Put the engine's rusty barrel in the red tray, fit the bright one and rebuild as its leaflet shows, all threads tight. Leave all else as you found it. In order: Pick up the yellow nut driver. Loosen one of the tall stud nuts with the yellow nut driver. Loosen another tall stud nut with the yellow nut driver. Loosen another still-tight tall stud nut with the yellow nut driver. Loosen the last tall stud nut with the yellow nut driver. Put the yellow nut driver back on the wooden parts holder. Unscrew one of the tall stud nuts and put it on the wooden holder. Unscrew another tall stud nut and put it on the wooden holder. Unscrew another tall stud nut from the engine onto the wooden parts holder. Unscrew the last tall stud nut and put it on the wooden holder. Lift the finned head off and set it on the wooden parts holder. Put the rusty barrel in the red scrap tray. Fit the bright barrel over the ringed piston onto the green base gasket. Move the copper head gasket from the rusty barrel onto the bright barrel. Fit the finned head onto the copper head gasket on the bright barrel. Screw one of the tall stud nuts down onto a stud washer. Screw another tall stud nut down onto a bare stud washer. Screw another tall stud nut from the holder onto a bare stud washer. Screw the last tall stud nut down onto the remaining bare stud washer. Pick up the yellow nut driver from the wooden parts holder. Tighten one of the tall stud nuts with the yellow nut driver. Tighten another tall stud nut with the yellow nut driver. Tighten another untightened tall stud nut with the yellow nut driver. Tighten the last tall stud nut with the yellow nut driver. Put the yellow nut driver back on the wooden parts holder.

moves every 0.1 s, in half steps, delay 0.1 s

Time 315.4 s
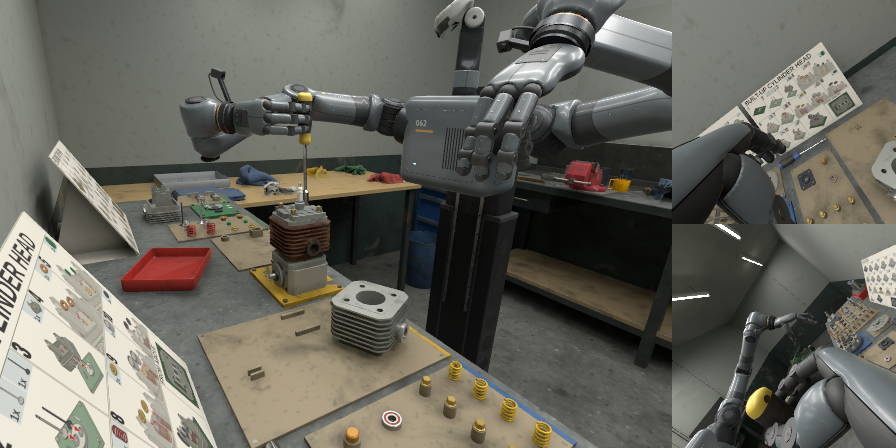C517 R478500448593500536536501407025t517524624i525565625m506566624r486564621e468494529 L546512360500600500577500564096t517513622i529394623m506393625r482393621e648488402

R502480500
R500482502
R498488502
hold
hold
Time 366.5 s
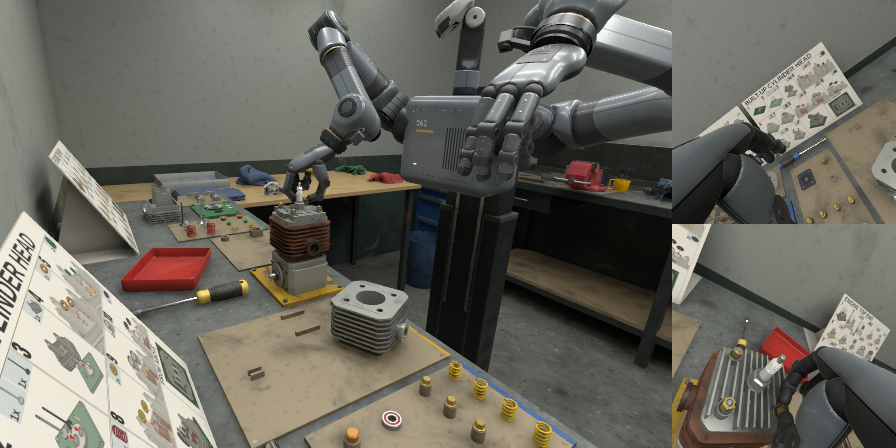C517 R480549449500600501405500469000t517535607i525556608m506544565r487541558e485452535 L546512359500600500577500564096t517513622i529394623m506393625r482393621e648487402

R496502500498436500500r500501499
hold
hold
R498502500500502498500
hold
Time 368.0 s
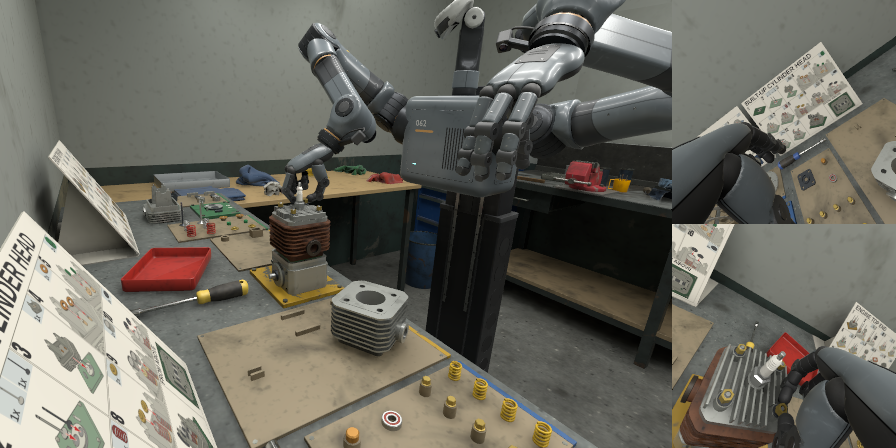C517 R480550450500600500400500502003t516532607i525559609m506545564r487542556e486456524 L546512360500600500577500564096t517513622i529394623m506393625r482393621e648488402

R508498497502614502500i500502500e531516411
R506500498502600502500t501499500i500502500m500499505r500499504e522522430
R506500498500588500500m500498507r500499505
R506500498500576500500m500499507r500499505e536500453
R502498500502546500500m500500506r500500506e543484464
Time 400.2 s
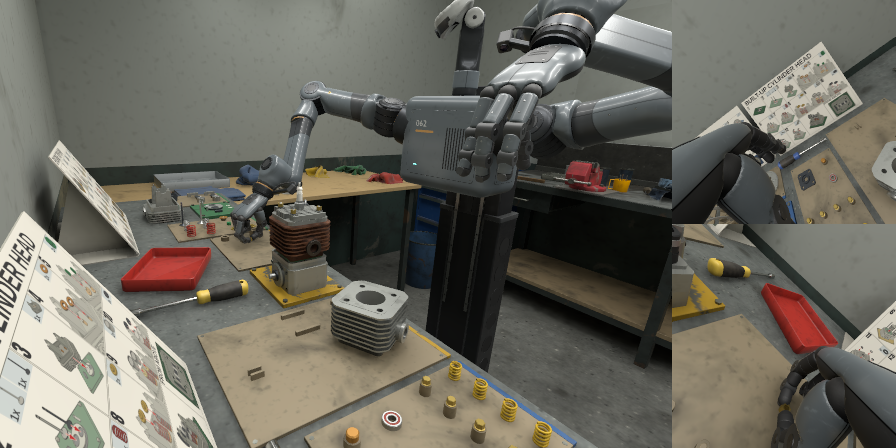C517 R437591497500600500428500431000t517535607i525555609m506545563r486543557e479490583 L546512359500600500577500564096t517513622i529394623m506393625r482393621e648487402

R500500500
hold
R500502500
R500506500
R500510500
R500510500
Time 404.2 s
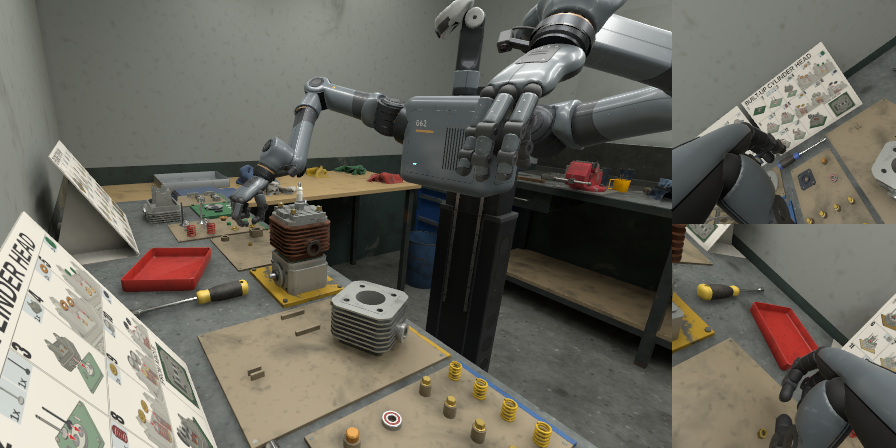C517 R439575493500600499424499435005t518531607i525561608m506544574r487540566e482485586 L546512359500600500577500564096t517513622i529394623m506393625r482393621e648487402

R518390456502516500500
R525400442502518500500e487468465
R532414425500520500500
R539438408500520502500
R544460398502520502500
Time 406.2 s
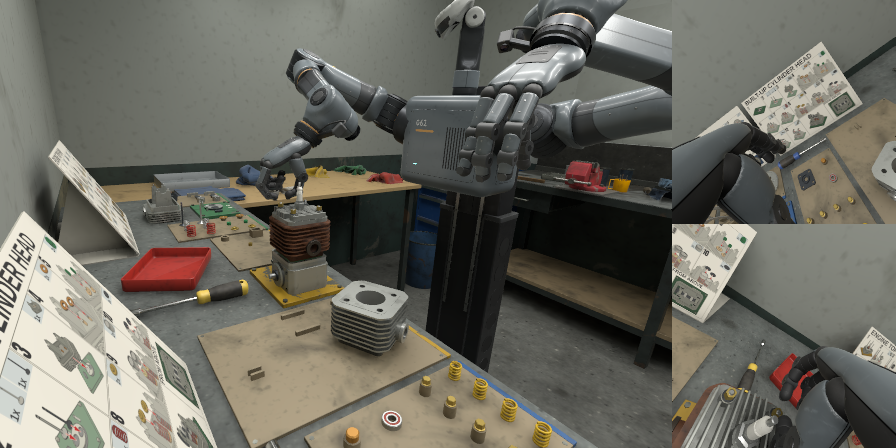C517 R468546441499600500406499467006t517530608i525562609m506544575r487540567e473472536 L546512359500600500577500564096t517513622i529394623m506393625r482393621e649487402

R496514504
R498516502
R500514500
R500510500
hold
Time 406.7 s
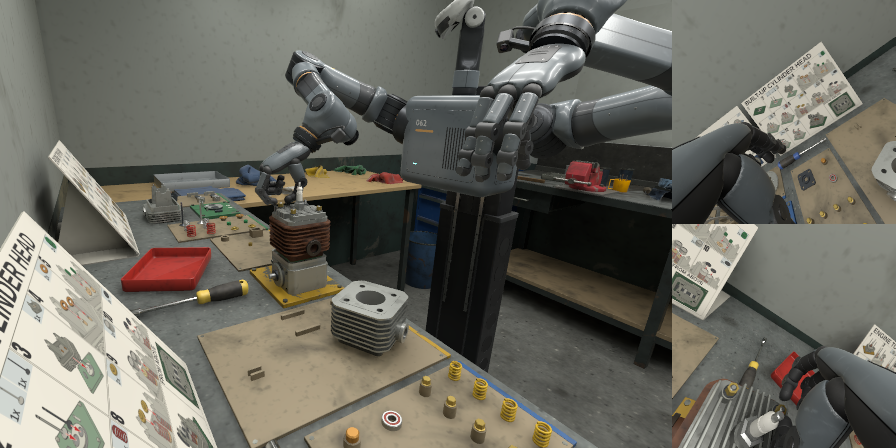C517 R468549441499600500406500467006t517530608i525562609m506544575r487540567e472473536 L546512359500600500577500564096t517513622i529394623m506393625r482393621e649487402

hold
hold
R500498502500500498500t501506500i500495500
hold
Rt500505500i499495500
Ri500495500
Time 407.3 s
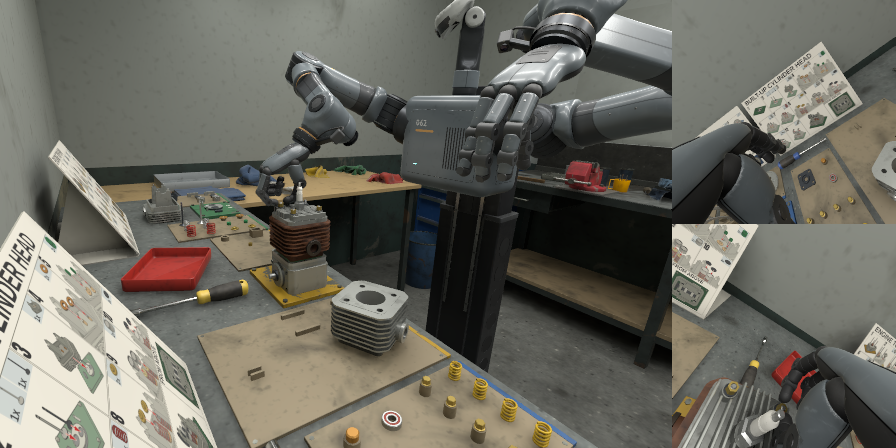C517 R468549442500600500406500467000t518535608i525558609m506544575r487540567e472473536 L546512359500600500577500564096t517513622i529394623m506393625r482393621e649487402

Rt500498499i500499499
Rt501502498i500496497m500500498r500500498
R500500502500498500500t501506496i499493495m500500497r500500497
Rt501507497i499492496m500500497
R502500500500496500500t501508497i499491496m500500497r500500497
R502500500500490500500t501507497i499492496m500500497r500500497
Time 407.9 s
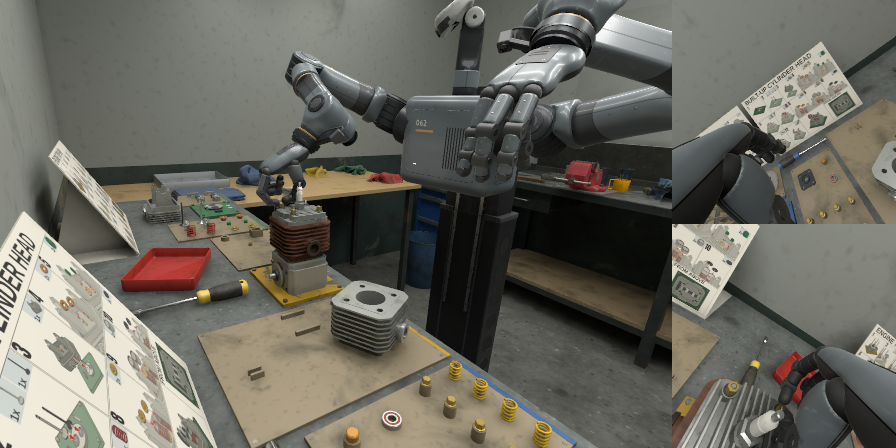C517 R468549442500600500406500465000t517535607i525557609m506544571r487540563e472473536 L546512359500600500577500564096t517513622i529394623m506393625r482393621e649487402

R500500500500456500500t501508497i499491495m500500497r500500497
R500502498500420498500m500500497r500500497e495506563
R498502498500404498500m500500497
R498502498500404498500m500500497r500501497
R500502496500414500500e504494530
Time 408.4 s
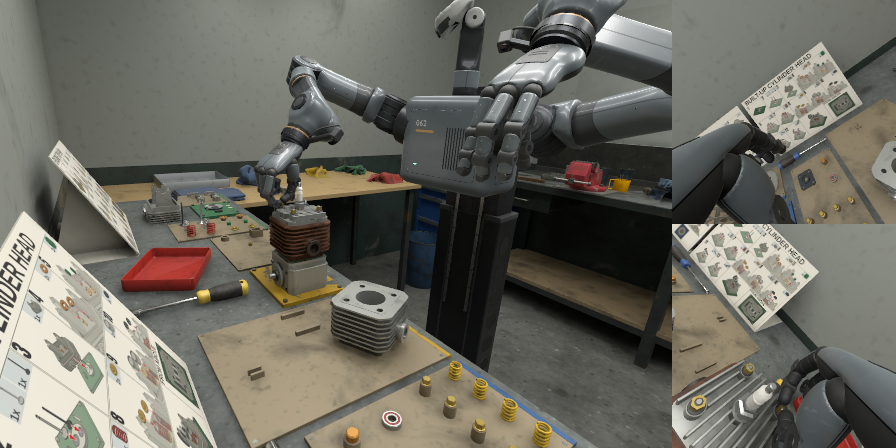C517 R467549441500600501449501414000t517536607i525557609m506544567r487541559e471475549 L546512360500600500577500564096t517513622i529394623m506393625r482393621e648487402

R500502496498426500500m500500497
R500502496500432498500r500501499
R500502496502432498500
R500502494500432500500e485538489
R501502494500428500500e475572488
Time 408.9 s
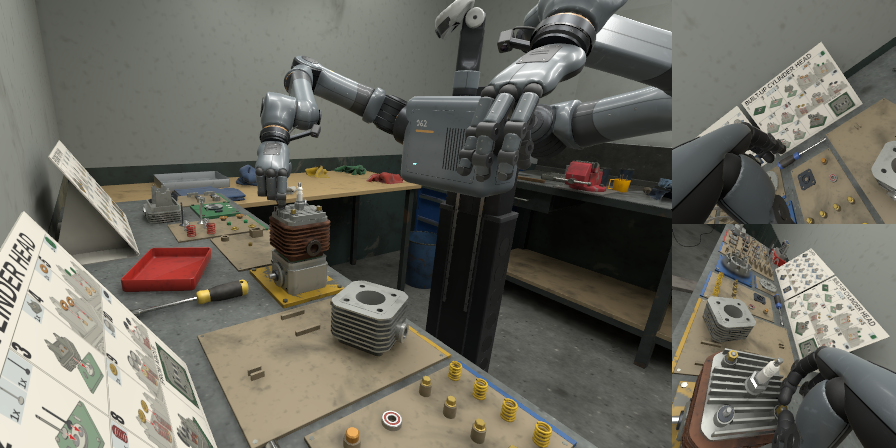C517 R467549440500600501506501400000t517536607i525556609m506544564r487542557e472474550 L546512360500600500577500564096t517513622i529394623m506393625r482393621e648488402

R501502494500418498500
R503502494500418498500
R503500494500448498500
hold
hold
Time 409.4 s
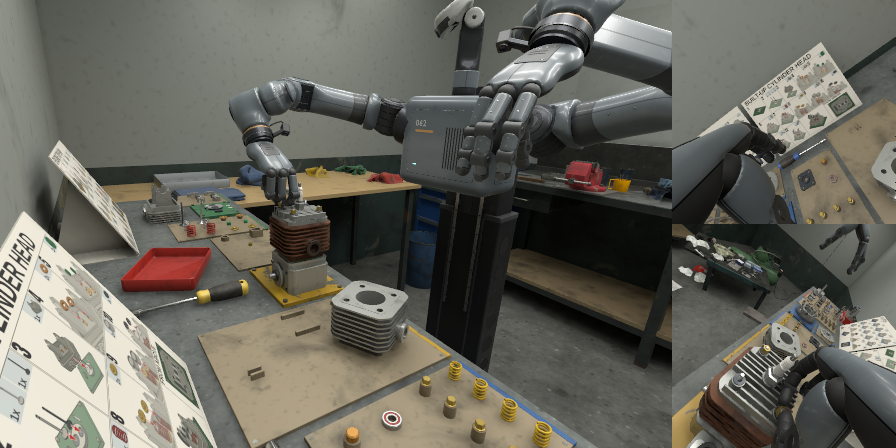C517 R467549440500600500560500420000t517535607i525555608m506544564r487542557e467489543 L546512360500600500577500564096t517513622i529394623m506393625r482393621e648487402

hold
R500502500502504500500t501506497i499495497m500501500
R498502500502514500500t500502499i500499499m500501500
R496502502502546502500t500499500i500501500m500499500
R494502504502578502500t500498500i500502500m500499500e513450541
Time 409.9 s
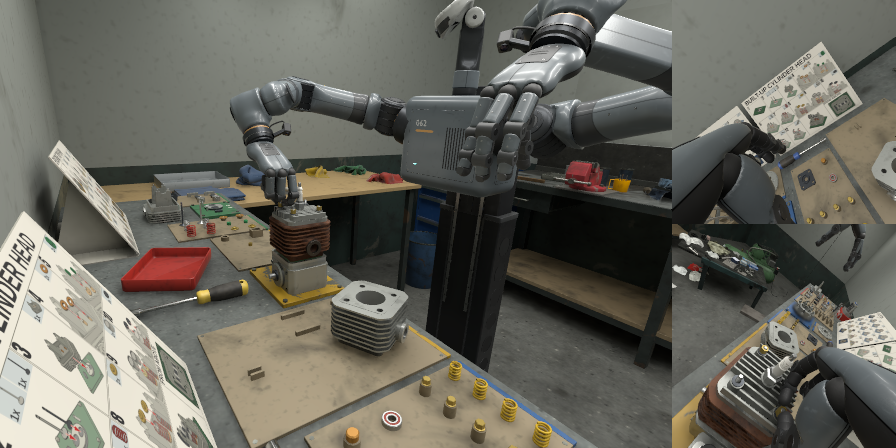C517 R467549440500600501547501412000t517534607i525556608m506545564r487542557e468487546 L546512359500600500577500564096t517513622i529394623m506393625r482393621e649487402

R496502504500584502500t500497500i500502500
R498500504498578502500t500497500i500502500
R500500504498576500500t500497500i500504500
R500500504498576500500e499506514 L498500500
R500500504498578502500t500499500i500503500m500500502r500499501
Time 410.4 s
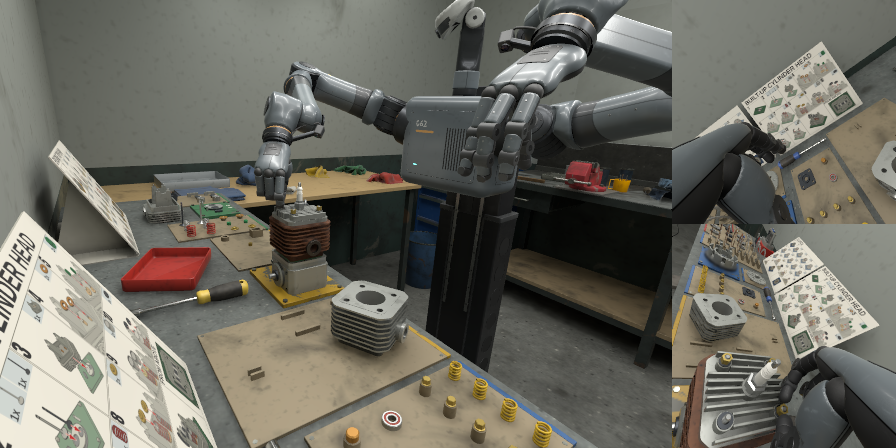C517 R467549441501600501483501402005t517531607i525560609m506544564r487542557e471478552 L546512359500600500577500564096t517513622i529394623m506393625r482393621e648488402

R500500502498586502500m500500506r500499505
R502498500498594502500m500499507r500499505
R504498500500598502500m500500507r500499506
R506498501500596502500m500500505r500499505
R504498502500568502500
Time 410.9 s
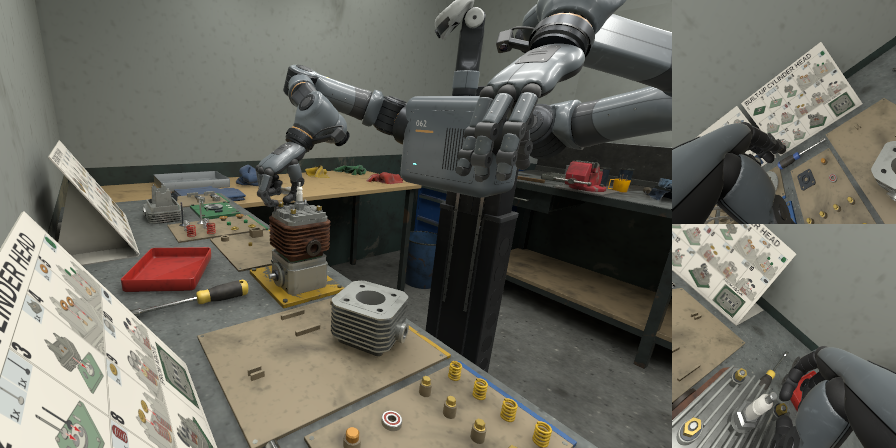C517 R468549442501600499411500455006t517530607i525562609m506543573r487540564e469481541 L546512359500600500577500564096t517513622i529394623m506393625r482393621e648488402

R500498500500530502500m500500502r500500502
Rr500500501
hold
R500500502502500500500
hold
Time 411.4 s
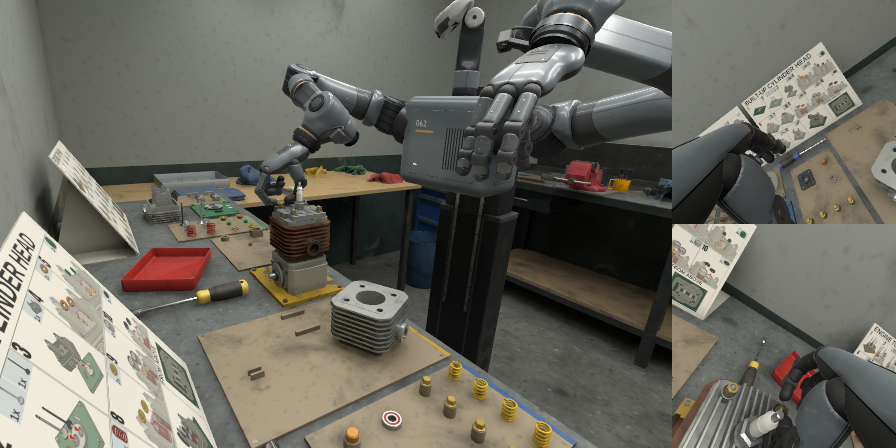C517 R467549442500600500405500468006t517530607i525562609m506543575r487540566e470481537 L546512360500600500577500564096t517513622i529394623m506393625r482393621e648488402

Rt501504500i500497500
Ri500496500
Rt500504500i499496500
Rt500503500i500495500
Ri500495500
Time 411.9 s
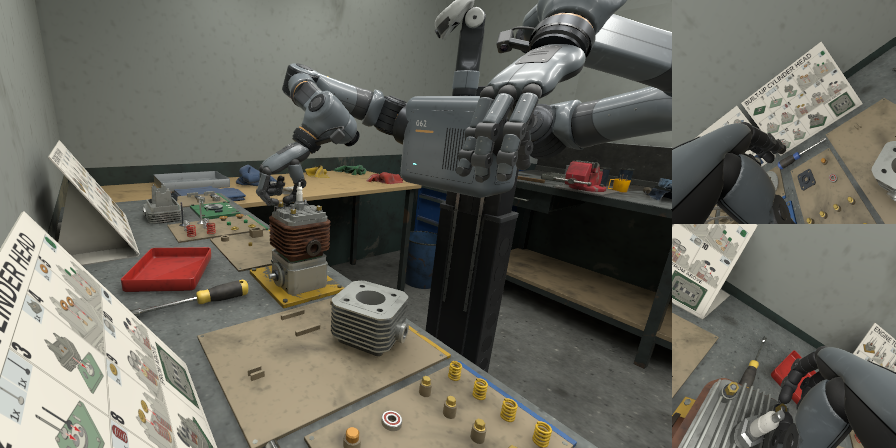C517 R467549442500600500405500468000t517534607i525558609m506543575r487540566e470481537 L546512359500600500577500564096t517513622i529394623m506393625r482393621e648488402

R500502500500498500500t500502500i500501500
Rt500499500i500499499
Rt501502499i500496498m500500499r500500499
R500502502500498500500m500500497r500500498
R500500502500496500500r500500497
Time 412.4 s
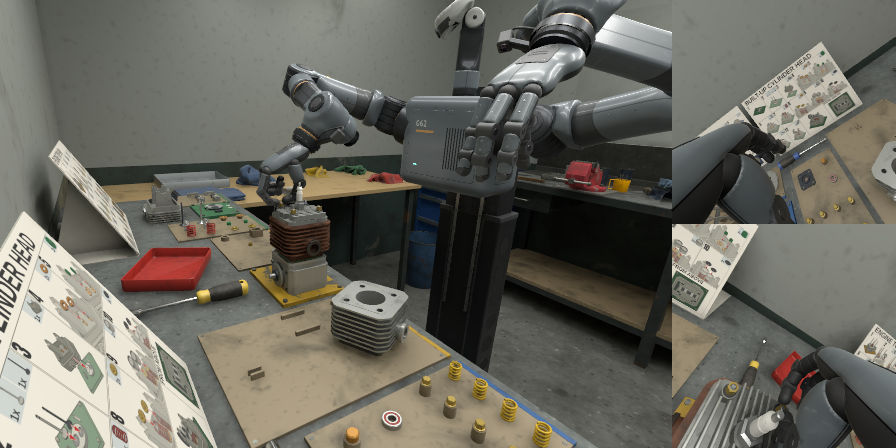C517 R467549442500600500406500466000t517535607i525557609m506543573r487540565e470481538 L546512359500600500577500564096t517513622i529394623m506393625r482393621e648488402

R500500502500484500500t501503499m500500497e501494514
R500502500500448498500t500503499i499495498m500500497r500501498
R500502498500416498500r500501498
R498502498500404498500r500501498e499504564
R498504498500404498500t501504498m500501498r500500498
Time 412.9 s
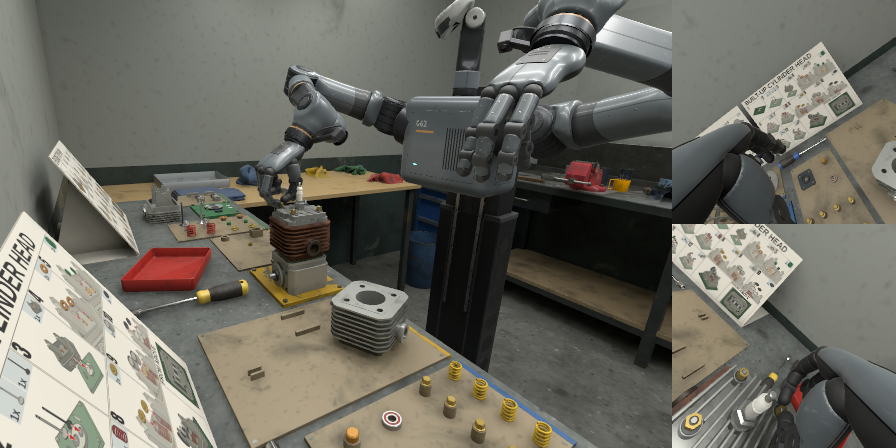C517 R467549441500600500430500429000t517535607i525556609m506543569r487541562e469481546 L546512359500600500577500564096t517513622i529394623m506393625r482393621e648488402

R500504498500410500500i499494497r500500498
R500502498500418500500t501505498
R500502498500422498500i500493496m500500498r500501498
R500502498500424498500t502506498
R500502498500424498500t502507498i499492496m500500498e486548481
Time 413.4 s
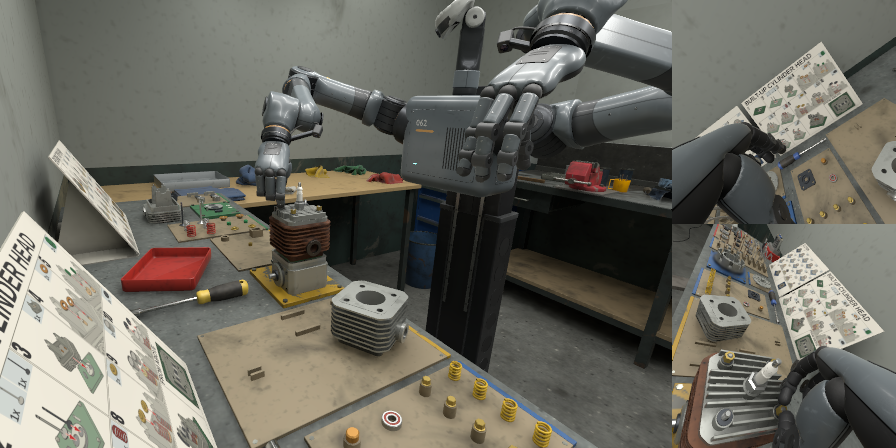C517 R467549440500600500509501400000t516536606i525556609m506544566r487542559e469482551 L546512359500600500577500564096t517513622i529394623m506393625r482393621e648487402

R502502496500418498500i499491495r500500499
R502502498500414498500t502508497m500500498r500501498
R502502498500442498500
R502502498500478498500
hold
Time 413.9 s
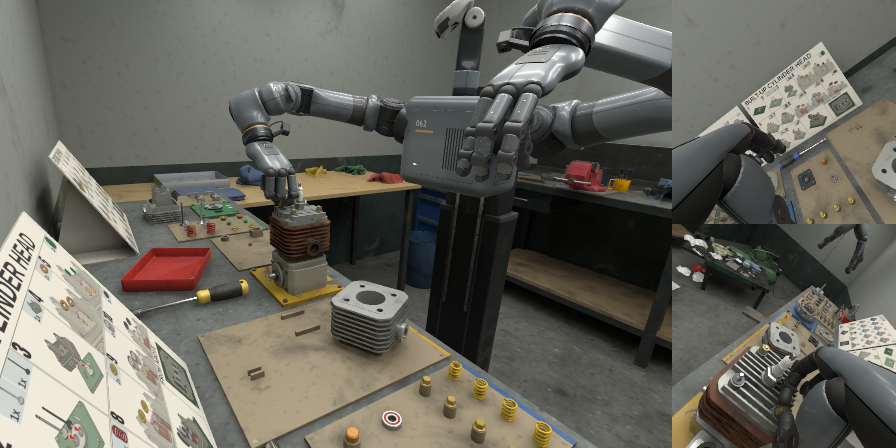C517 R467549440500600499560500420000t516535607i525556609m506544564r486543557e467492544 L546512359500600500577500564096t517513622i529394623m506393625r482393621e648488402

hold
R500502500502504500500t502507498i499493496
R500502500502512500500t501503499i500497498
R498502502502542502500t500499500i500501500
R496504504502574502500
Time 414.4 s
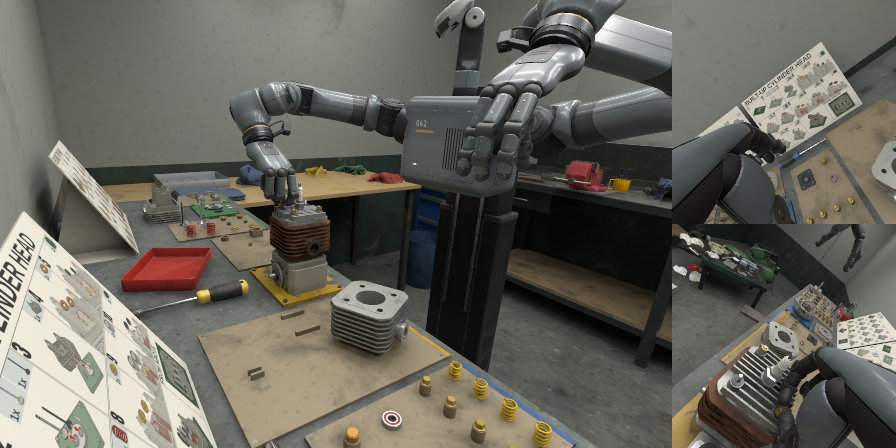C517 R467549440500600501548501412000t516535607i525556609m506544564r486543557e467491546 L546512359500600500577500564096t517513622i529394623m506393625r482393621e648488402

R496504504500586502500t500498500i500502500
R498500504498584500500t500497500i500502500
R500500504498582500500t500495500i500504500e504492524
R500500504498584502500t500497500i500504500e499512508
R500500504498590502500i500504500m500500501r500500501
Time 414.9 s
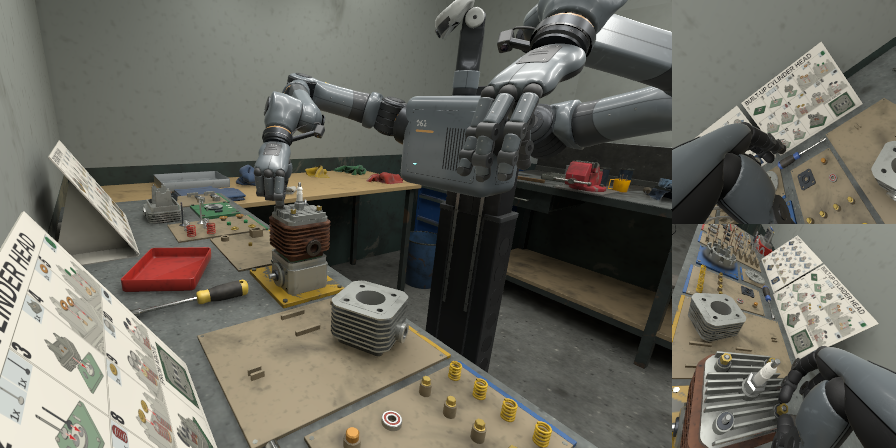C517 R467549441501600501480501402004t516531607i525560609m506544564r486543557e469485553 L546512359500600500577500564096t517513622i529394623m506393625r482393621e648488402

R502498502498594502500t501500501i500502500m500499505r500499505
R504498502498598502500m500499507
R504498502500598504500m500499507r500499505
R504498502500590504500m500500506r500499505e502496426
R502496500500554502500m500501504r500499504
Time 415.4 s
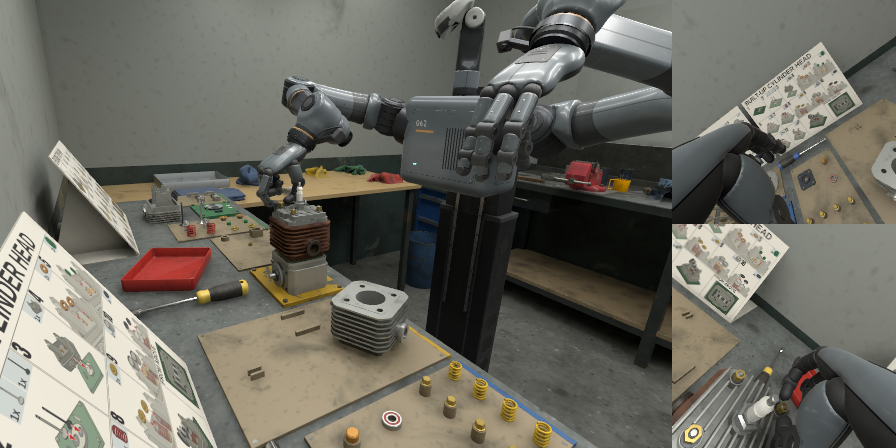C517 R468549442501600499408500460006t517530608i525563609m506543573r487541563e468488541 L546512359500600500577500564096t517513622i529394623m506393625r482393621e648488402

Rr500499503
hold
hold
hold
Ri500499500
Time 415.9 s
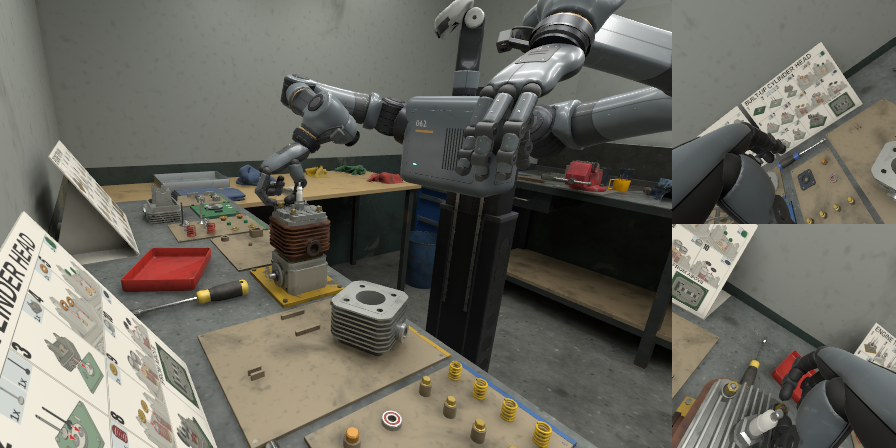C517 R468549442501600500406500467006t517531608i525563609m506544575r487540566e468488538 L546512360500600500577500564096t517513622i529394623m506393625r482393621e648488402

Rt500504500i499495500
hold
R498500502t500504500i499495500
Rt500503500
Ri500500499
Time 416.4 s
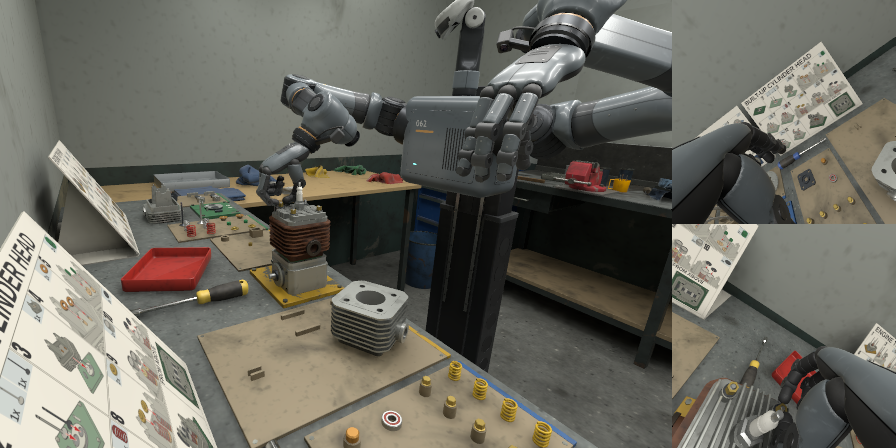C517 R467549442500600500406500467000t517535608i525558610m506544575r487540566e468488539 L546512359500600500577500564096t517513622i529394623m506393625r482393621e648488402

Rt501499499i500498498
Rt501502498i500494497m500500498r500500498
R500500500500498500500t501506496i499491496m500500497r500500497
R500500500500496500500t501507496i499491495m500500497
R502500502500490500500t501508497i499491496m500500497r500500497
R500502500500456500500m500500497r500500497
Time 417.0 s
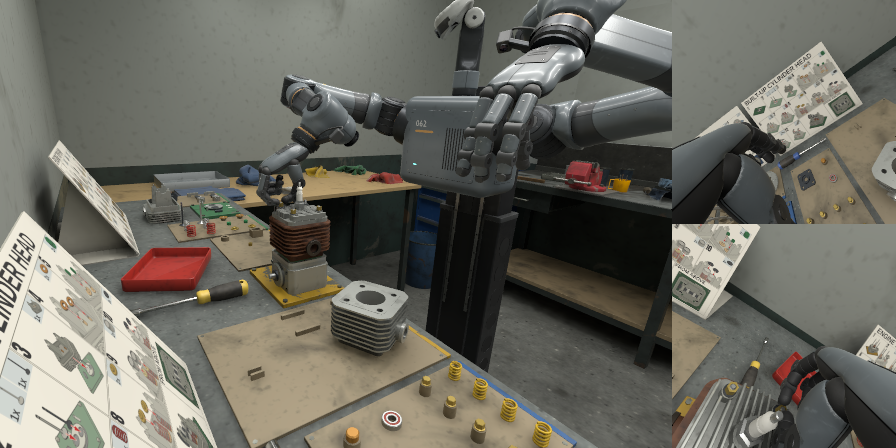C517 R467549442500600500407500463000t516535607i525556609m506544571r487540563e468488539 L546512359500600500577500564096t517513622i529394623m506393625r482393621e648488402

R500502500500420500500i499491495m500500497
R500502500500404498500m500500497r500500497
R500504498500402498500e505494556
R500504498500406498500m500500497r500501497
R500504498500410500500
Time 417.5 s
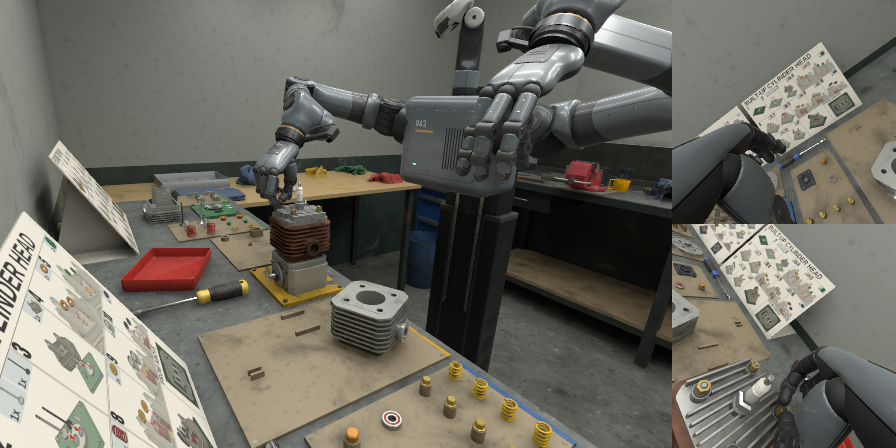C517 R467549441500600501463501407000t516536607i525556609m506544567r487541559e468487553 L546512360500600500577500564096t517513622i529394623m506393625r482393621e648487402

R500504498500414500500t503507497m500500497r500501498
R500504498500418498500
R502502498500418498500e492530475
R502502498500410498500m500501499r500501499
R504502498500416498500
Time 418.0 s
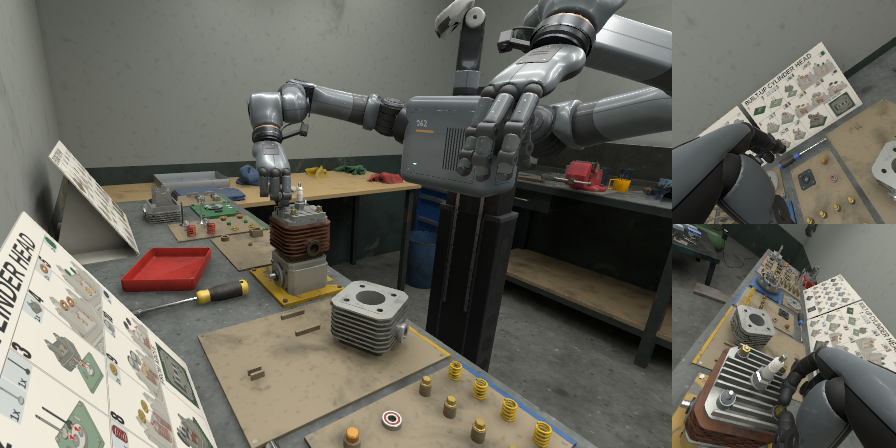C517 R467549440500600501541501409000t516536607i525556609m506544564r487542557e467492548 L546512359500600500577500564096t517513622i529394623m506393625r482393621e648488402

R504502498498450498500
hold
hold
R500502500502500500500
hold
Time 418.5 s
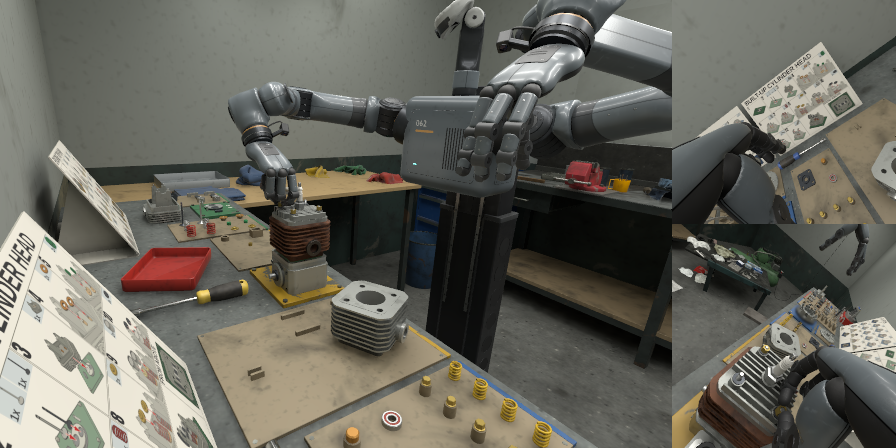C517 R467549440500600500560500420000t516535607i525555609m506545563r486543556e466495544 L546512360500600500577500564096t517513622i529394623m506393625r482393621e648488402

hold
R500502502500504500500t502505498i500494497
R500502502500514500500t501501499i500499499
R498504502500544502500t500499500i500501500
R496504504500576502500t500498500i500502500
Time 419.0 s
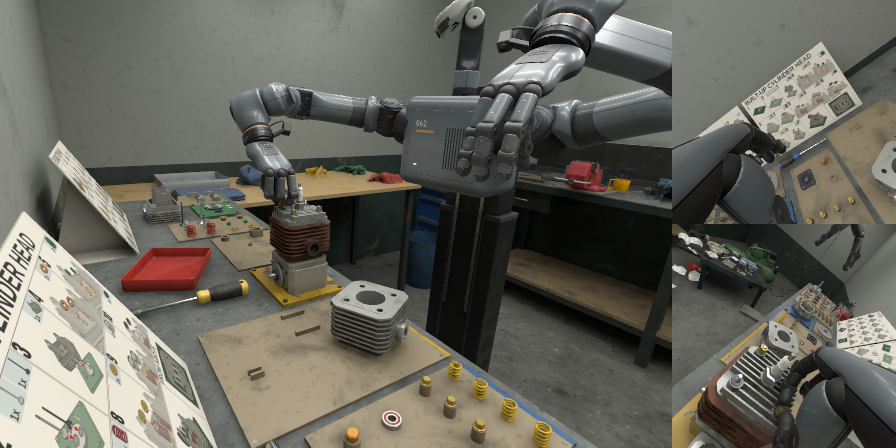C517 R467549440500600500553500415000t516535607i525556609m506545563r486543556e466495545 L546512359500600500577500564096t517513622i529394623m506393625r482393621e648488402

R499502506500588500500t500497500i500502500
R500498506498586500500t500497500i500502500
R500498504498586502500t500497500i500504500e504496520
R500500502498588502500e498514504
R500500502498590502500
